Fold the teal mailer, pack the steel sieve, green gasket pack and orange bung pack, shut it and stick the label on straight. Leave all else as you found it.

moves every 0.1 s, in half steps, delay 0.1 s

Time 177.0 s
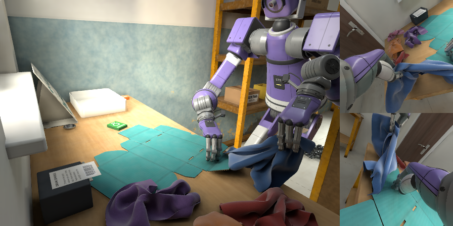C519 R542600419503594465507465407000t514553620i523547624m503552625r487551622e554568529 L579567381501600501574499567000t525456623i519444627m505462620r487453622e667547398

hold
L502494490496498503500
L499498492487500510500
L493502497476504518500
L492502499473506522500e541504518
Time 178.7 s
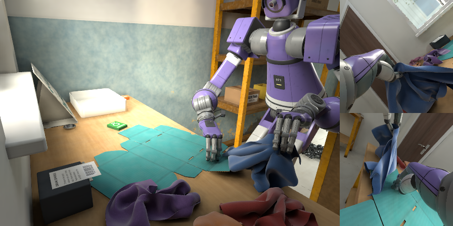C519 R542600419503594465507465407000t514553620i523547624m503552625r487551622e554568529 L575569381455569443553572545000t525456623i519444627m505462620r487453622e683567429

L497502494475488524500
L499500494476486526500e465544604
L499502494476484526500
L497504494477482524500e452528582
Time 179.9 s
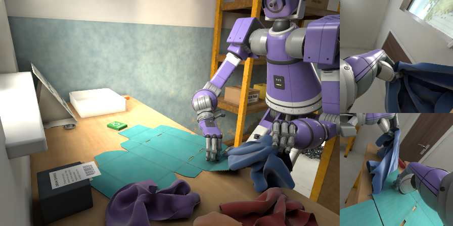C519 R542600419503594465507465407000t514553620i523547624m503552625r487551622e554568529 L573569381454527415513596523000t525456623i519443627m505462620r487453622e669578453

hold
hold
hold
hold
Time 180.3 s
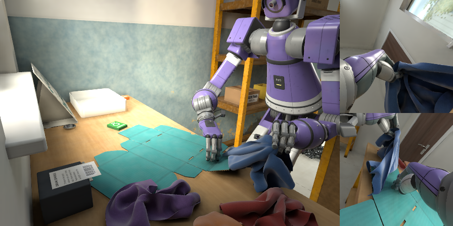C519 R542600419503594465507465407000t514553620i523547624m503552625r487551622e554568529 L573569381454527415513596523000t525456623i519443627m505462620r487453622e669578453

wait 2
L499496494494498487500
L497498496488498474500
L498500498487500466500
L498500500487500466500
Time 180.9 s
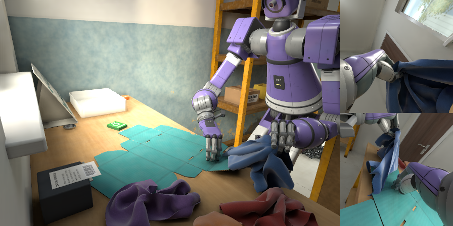C519 R542600419503594465507465407000t514553620i523547624m503552625r487551622e554568529 L573569381458528414526595518000t525456623i519443627m505462620r487453622e670578454

L496500501487502468500m500499500
L494502501487502466500
L496502501487502466500e507498505
L496504501489504467500m500501500e511496494
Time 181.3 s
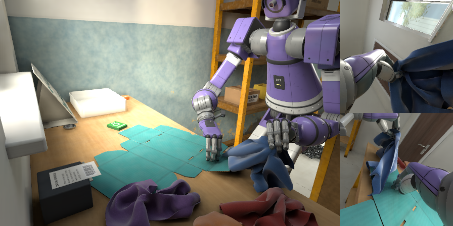C519 R542600419503594465507465407000t514553620i523547624m503552625r487551622e554568529 L572570382463530412549586509000t525455623i519443627m505461620r487453622e672578456

L494504501489506467500
L494502501489506467500
L494500501491506469500
L494502501491506469500
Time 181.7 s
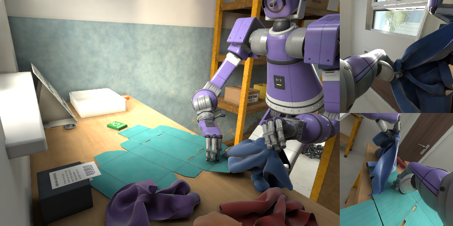C519 R542600419503594465507465407000t514553620i523547624m503552625r487551622e554568529 L572570383467532411569573501000t524455623i519443627m505462621r487453622e673577455

L494504501491508469500
L494502501491508467500
L494504503491508467500
L494504503491508467500
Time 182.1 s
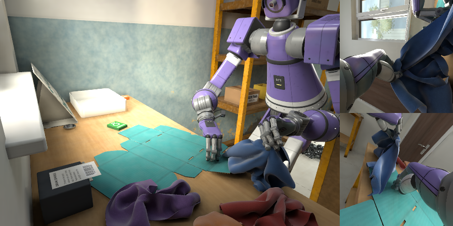C519 R542600419503594465507465407000t514553620i523547624m503552625r487551622e554568529 L571570384470533411584554492000t524455623i519443627m505462621r487453622e679572440

L496504501491510469500
L496504501491510469500
L494504501491510469500
L494504501489510469500
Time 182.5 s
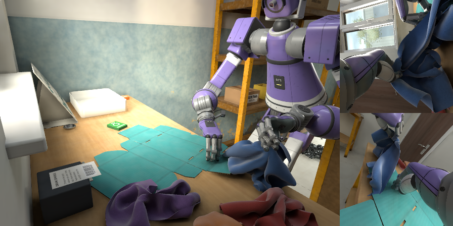C519 R542600419503594465507465407000t514553620i523547624m503552625r487551622e554568529 L571571385472534410593533483000t524455623i519443627m505462621r487453622e682565425

L496502501489512467500
L496502501491512467500
L496504499491512467500
L494502499491512467500
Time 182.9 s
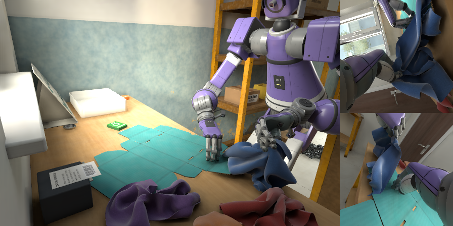C519 R542600419503594465507465407000t514553620i523547624m503552625r487551622e554568529 L571571385472533410596509473000t524455623i519443627m505462621r487453622e681556412

L496502499491512467500
L496502499491512469500
L496502499495508481500
hold
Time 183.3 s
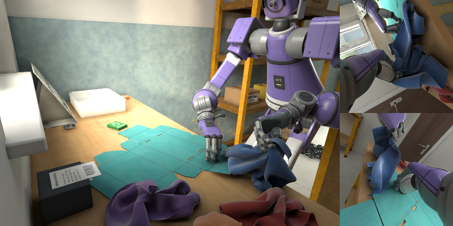C519 R542600419503594465507465407000t514553620i523547624m503552625r487551622e554568529 L570571385472533410593485465000t524455623i519443627m505462621r487453622e678550404

hold
hold
L498502498
hold
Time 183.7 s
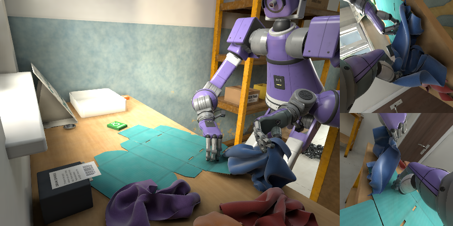C519 R542600419503594465507465407000t514553620i523547624m503552625r487551622e554568529 L570572385472534410592484465000t524455623i519443627m505462621r487453622e678550404

hold
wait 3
L498502498500502498500
L498502498497504490500
L500500498492508477500
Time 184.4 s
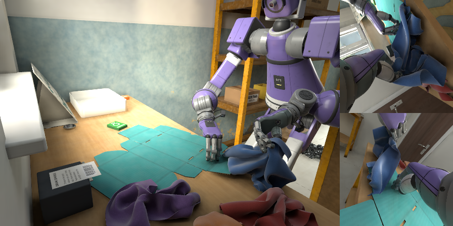C519 R542600419503594465507465407000t514553620i523547624m503552625r487551622e554568529 L570572385471533410591481464000t524455623i519443627m505462621r487453622e677549403

L500500498491512469500
L500502498491512469500
L500502498492510471500
L500500498492510473500
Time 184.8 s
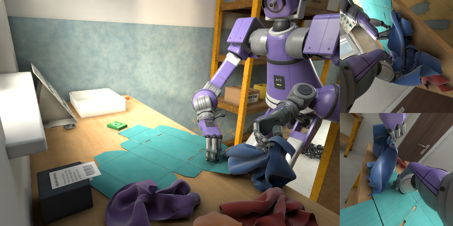C519 R542600419503594465507465407000t514553620i523547624m503552625r487551622e554568529 L571572386471534410582460459000t524455623i519443627m505462621r487453622e673545398

L499498496492510475500
L501498496493508479500
L501498494495506481500
L501498494495506481500
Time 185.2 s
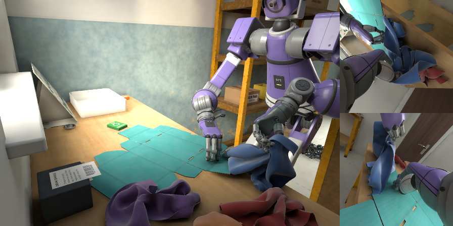C519 R542600419503594465507465407000t514553620i523547624m503552625r487551622e554568529 L572571385471534410571445456000t524455623i519442627m505462621r487453622e670542395

L501496494495506483500
L503496493496504486500
L505496491496504488500
L504494489497502490500
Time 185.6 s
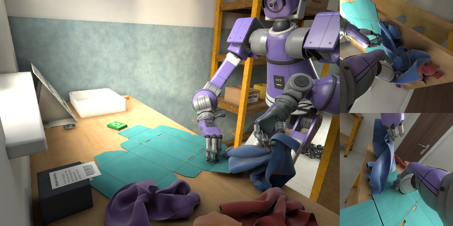C519 R542600419503594465507465407000t514553620i523547624m503552625r487551622e554568529 L572570385471534411563436455000t524455623i519442627m505462621r487453622e669540394

L504494489497502494500
L504492487497500496500
L506492487
L506492487
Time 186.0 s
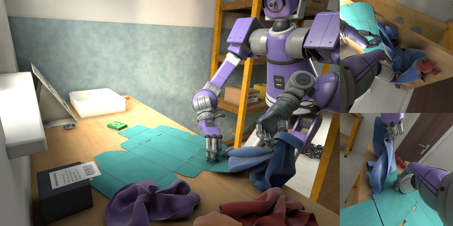C519 R542600419503594465507465407000t514553620i523547624m503552625r487551622e554568529 L574568383471534411560434455000t524453622i518440628m505462621r487453622e669538393

L506492489
L506492487
L506492487
L506492487
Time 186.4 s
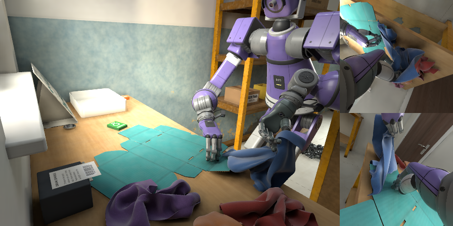C519 R542600419503594465507465407000t514553620i523547624m503552625r487551622e554568529 L575567382471534411560434455000t524452622i518440628m505462621r487453622e671536392

L506490485
L505490483
L505490483t495478488
L505490483
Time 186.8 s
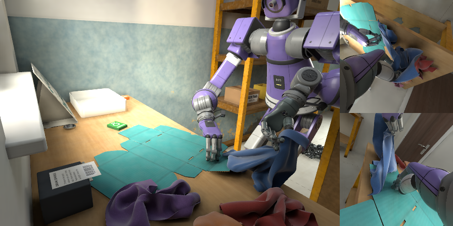C519 R542600419503594465507465407000t514553620i523547624m503552625r487551622e554568529 L576566381471535411560434455000t524451622i518438628m505462621r487453622e672534392

L505490483i501530488
L507490483
L507488483
L507488481
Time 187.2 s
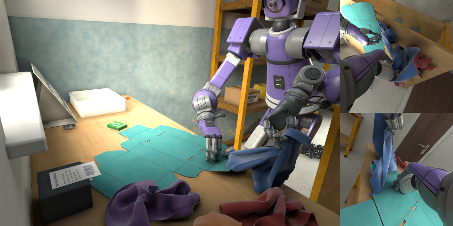C519 R542600419503594465507465407000t514553620i523547624m503552625r487551622e554568529 L577564380471535411560434455000t526448620i519436628m505462621r487453622e674531391

L507488481
L507488481t493484491
L507488483
L505492483498500498500
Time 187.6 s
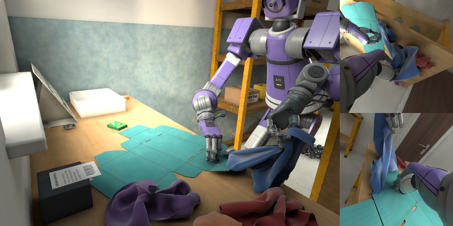C519 R542600419503594465507465407000t514553620i523547624m503552625r487551622e554568529 L579563379471535411561434455000t529445619i519436628m505462621r487453622e675529391

L502494486
hold
hold
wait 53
L498502498512494500500
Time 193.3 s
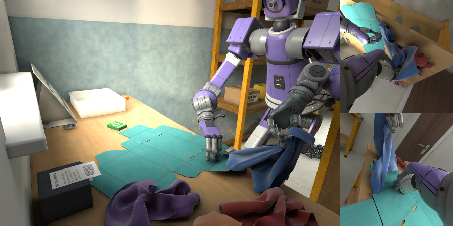C519 R542600419503594465507465407000t514553620i523547624m503552625r487551622e554568529 L579562379471535411560434454000t529445618i519436628m505462621r487453622e675529391

L496504501526488500500
L494504499532484499500
L494508501532486499500
L495512505535486501500
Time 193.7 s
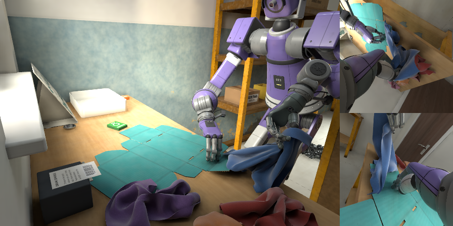C519 R542600419503594465507465407000t514553620i523547624m503552625r487551622e554568529 L578564381478551417564444448000t529445618i519436628m505462621r487453622e673530390

L495514505535486501500
L495516505534486499500
L495518505534488499500
L495520507535488501500
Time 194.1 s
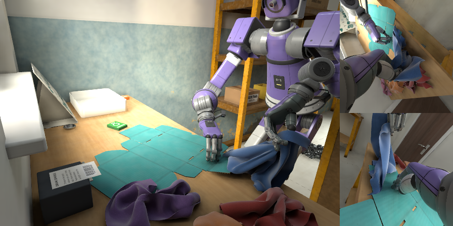C519 R542600419503594465507465407000t514553620i523547624m503552625r487551622e554568529 L578568383485570430570457442000t529445619i519437628m505462621r487453622e671531390

L497524507536486500500
L497526505536486500500
L497530505536486500500
L496532503534488499500
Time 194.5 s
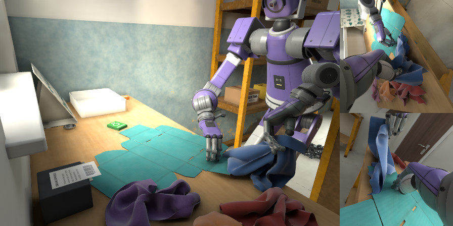C519 R542600419503594465507465407000t514553620i523547624m503552625r487551622e554568529 L578573385490586449576473440000t529446619i519437628m505462620r487453622e672532391

L496534503534488499500
L496536503535486501500
L498538502535486501500
L498542500535488501500
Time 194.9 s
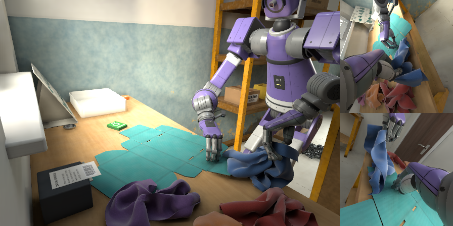C519 R542600419503594465507465407000t514553620i523547624m503552625r487551622e554568529 L578581387494596472581489443000t529446619i519437628m505462620r487453622e671536392

L496544501533488501500
L496548501532486499500
L496550499532488499500t490486492i500526491m500499500r500499500
L496534499520492499500t489497498i501521493m499491503r499492501
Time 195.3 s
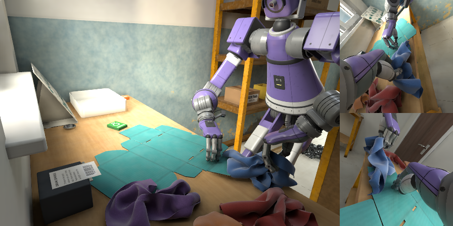C519 R542600419503594465507465407000t514553620i523547624m503552625r487551622e554568529 L578590388495600496587503450000t529446619i519437628m505462620r487453622e670541395

Lt488520504i503502497m500473507r499481501
L498502498500500500500t489532505i505488498m499464505r500474500
Lt487534505i503484499r500482500
L498502498t495524502i501484500r502491499
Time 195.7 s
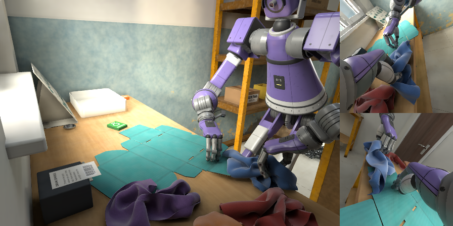C519 R542600419503594465507465407000t514553620i523547624m503552625r487551622e554568529 L578593389495600502588506452020t517468623i520434626m504433626r487432622e669542395

Lt498510500i501494499m500494499r501494499
Lt500503500
hold
hold
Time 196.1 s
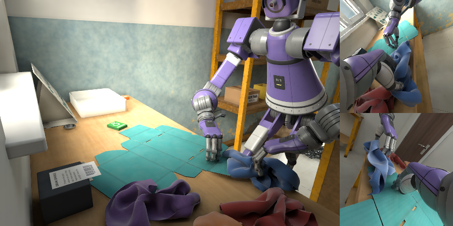C519 R542600419503594465507465407000t514553620i523547624m503552625r487551622e554568529 L578593389495600502588506452045t515484624i521424625m504423625r488423621e669542395

L498494498
L496462499t500499500
L494430499
L492424499
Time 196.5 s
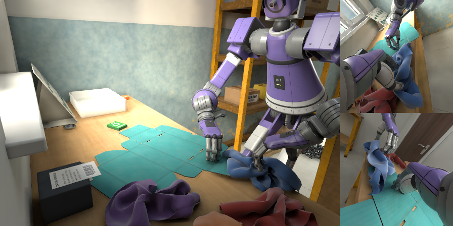C519 R542600419503594465507465407000t514553620i523547624m503552625r487551622e554568529 L578585389495600502588506452045t515483624i521424625m504423625r488423621e670539394

L482438501t500502500i500498500m500498500r500498500
L456458503
L434470506r500498500
L448486506
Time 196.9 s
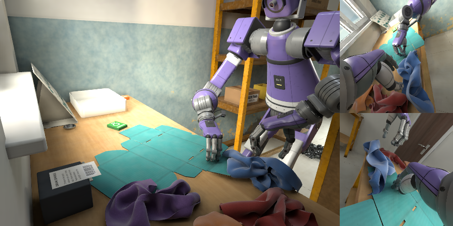C519 R542600419503594465507465407000t514553620i523547624m503552625r487551622e554568529 L570575389495600502588505452048t515485624i521422625m504421625r488421621e662539391

hold
L496502499
hold
hold
hold
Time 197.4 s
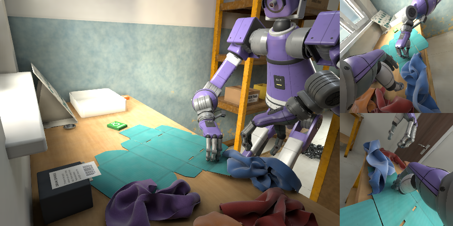C519 R542600419503594465507465407000t514553620i523547624m503552625r487551622e554568529 L567574390495600502588506452048t515485624i521422625m504421625r488421621e659540391

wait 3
L492502501502484500500t500499500m500501500r500501500
L486504504502468498500t500496500i500501500
L483504507500464498500t501491499i499504500m500502500
L481502509500464500500t500499500i499500500m500500501r500502500
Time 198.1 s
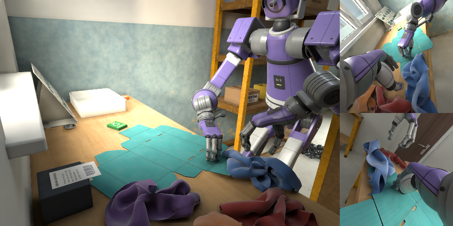C519 R542600419503594465507465407000t514553620i523547624m503552625r487551622e554568529 L566574391495600502594505466046t515483624i521422625m504422625r488422621e661540392

L483504509500464500500t500496500i500503500m500502500
L483506507500464498500t500503500i500501500m500502500r500502500
L483506507502466498500t500502500
L483504507502468500500t500502500m500502500r500501500
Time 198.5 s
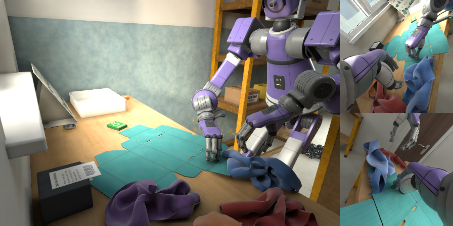C519 R542600419503594465507465407000t514553620i523547624m503552625r487551622e554568529 L563574393496600500600504492041t515480624i521425625m504424625r488424621e660542393

L483506507500468500500r500501500
L483506507500466498500
L481508507500466498500
L479508507502464498500
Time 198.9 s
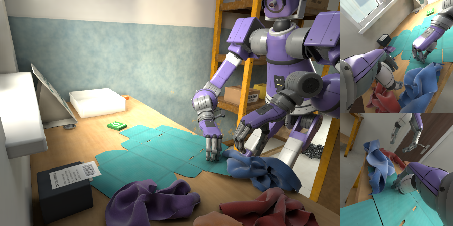C519 R542600419503594465507465407000t514553620i523547624m503552625r487551622e554568529 L560575394496600500599504516041t515481624i521425625m504425625r488425621e657546395

L479510507502462498500
L479512507500462498500t500499500i500501500r500501500
L481514507499464496500t500496500m500501500
L481514507501466496500t500499500
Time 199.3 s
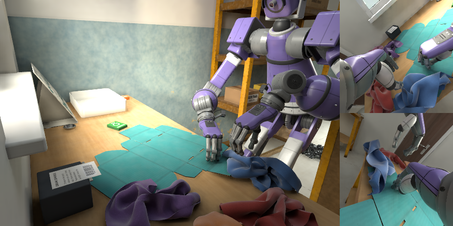C519 R542600419503594465507465407000t514553620i523547624m503552625r487551622e554568529 L556577396498600500590502543040t515481624i521425625m504425625r488425621e649552399

L483516505502470498500t500497500i500501500m500501500
L484518504500474498500t500501500
L488522504500480498500
L490524503500488498500m500499500e489508508
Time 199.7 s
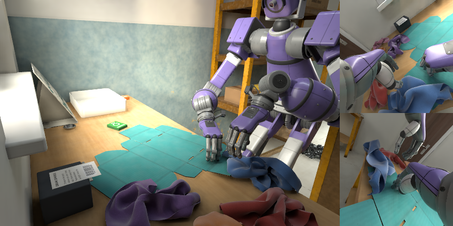C519 R542600419503594465507465407000t514554620i523547624m503552625r487551622e554568529 L553580398499600500579500561037t515479624i521426625m504426625r488425621e643556403

L492528503500492500500
L494534501
L496542501500496500500
L498546500
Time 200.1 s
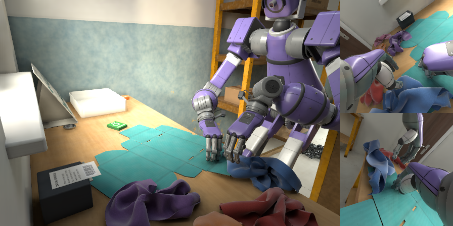C519 R542600419503594465507465407000t514554620i523547624m503552625r487551622e554568529 L552586398499600500576501566039t515480624i521427625m504426625r488425621e644558404

L498552502
L498552500
L498534500
hold
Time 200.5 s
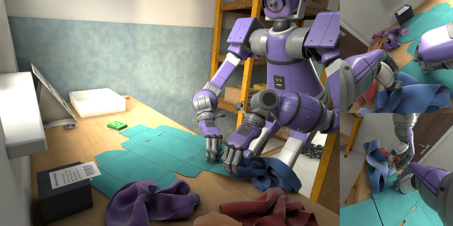C519 R542600419503594465507465407000t514554620i523547624m503552625r487551622e554568529 L552596399499600500575500566039t515480624i521427625m504426625r488425621e645561407

L498504498
Lt500498500i500501500m500503500r500502500
Lt500496500i500504500m500505500r500505500
Lt500496500m500505500
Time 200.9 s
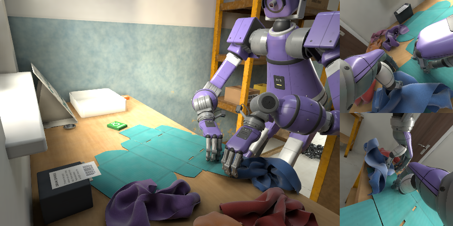C519 R542600419503594465507465407000t514554620i523547624m503552625r487551622e554568529 L552597399499600500575501566037t515479624i521427625m504427625r488427621e645561407

Lt500496500m500505500r500505500
Lt500496500i500503500m500505500r500505500
Lt500496500i500503500m500505500
Lt500496500i500503501m500505500r500505500
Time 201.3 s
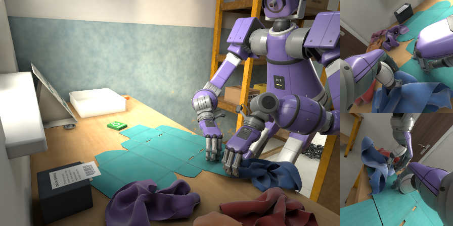C519 R542600419503594465507465407000t514554620i523547624m503552625r487551622e554568529 L552597399499600500575501566028t515475624i521432625m504433625r488433621e645561407

Lt500496500i500503501m500505500r500505500
Lt500496500i500504500m500506500
Lt500495500i500506500m500506500r500505500
Lt500495500i500506500m500507499r500505500
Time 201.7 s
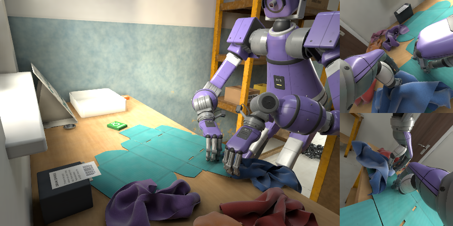C519 R542600419503594465507465407000t514554620i523547624m503552625r487551622e554568529 L552597399499600500575501566020t515471625i521436626m504438626r488439621e645561407

Lt500495500i500506500m500508499r500505500
Lt500494500i500507500m500508499r500505500
Lt500494500i500507500m500503499r500505500
Lt500494500i500507500r500505500
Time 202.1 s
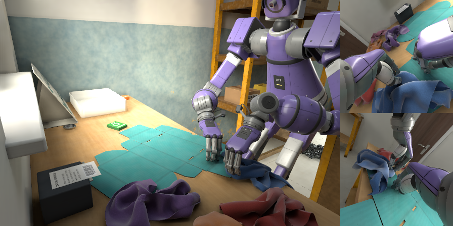C519 R542600419503594465507465407000t514554620i523547624m503552625r487551622e554568529 L552597399499600500575501566010t515467625i521443626m504441628r488445622e645561407

Lt500493499i500508499m500502498r500505500
Lt500492499i500509498r500505500
Lt500492499r500505500
Li500504498
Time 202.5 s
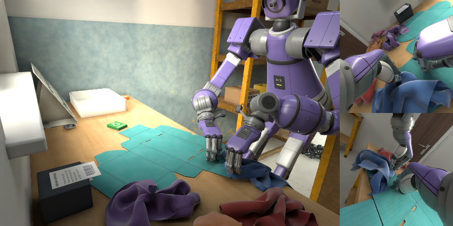C519 R542600419503594465507465407000t514554620i523547624m503552625r487551622e554568529 L552597399499600500575501566003t515463625i521447626m504442626r487450622e645561407

Lt501485495i499510496m500506498
Lt502474489i498517493m501509496
Lt504465483i497522490m501512495
hold
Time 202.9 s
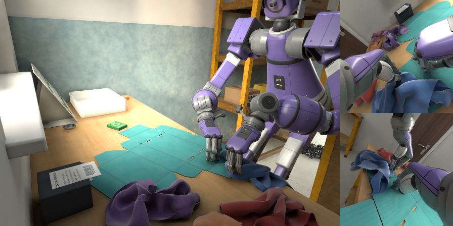C519 R542600419503594465507465407000t514554620i523547624m503552625r487551622e554568529 L552597398499600500575501566000t516461625i521449626m504444626r487453622e645561407

hold
hold
hold
hold
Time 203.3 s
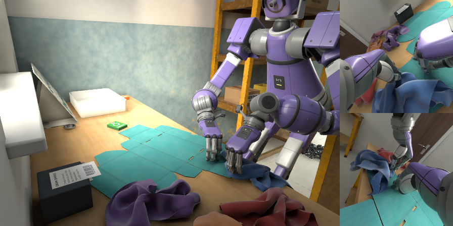C519 R542600419503594465507465407000t514554620i523547624m503552625r487551622e554568529 L552596398499600500575501566000t516461625i522449626m504445625r487453622e645561407

hold
hold
hold
L500504500502498500500
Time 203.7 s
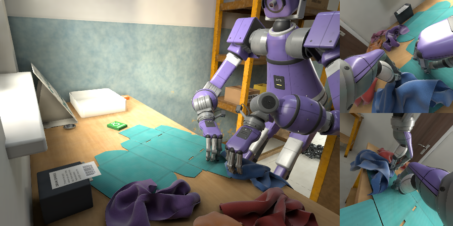C519 R542600419503594465507465407000t514554620i523547624m503552625r487551622e554568529 L552596398499600500575501566000t516461625i522449626m504445625r487453622e645561407

L500500502507498503500
L502494502511500508500
L502492502514500510500
L502492502514500510500
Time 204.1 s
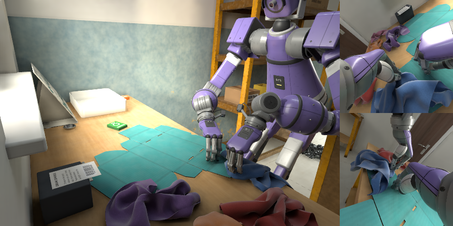C519 R542600419503594465507465407000t514554620i523547624m503552625r487551622e554568529 L552595399495600505575501567000t516461625i522449626m504445626r487453622e648560407

L502492502514500510500
L502492502514500512500
L503490504516500512500
L504492501518500511500
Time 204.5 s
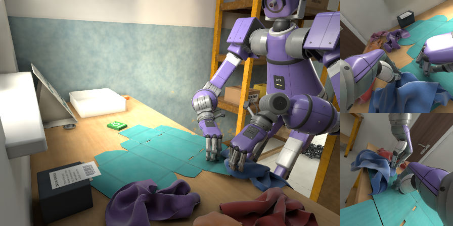C519 R542600419503594465507465407000t514553620i523547624m503552625r487551622e554568529 L553593399487598514574501567000t516460625i522449626m504445626r487453622e652560406

L504494501518500513500e531490493
L506494501521500517500
L508492499521500517500
L508494499521500515500
